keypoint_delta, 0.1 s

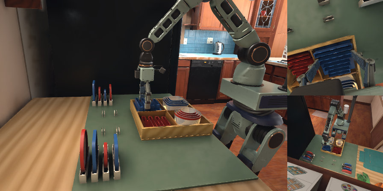R 18 333 883, 1 100 0, -21 0 98, 117. Base. Camera 408, 1 32 95, 100 -4 0

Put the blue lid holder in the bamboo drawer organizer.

R502522499498500510501500491
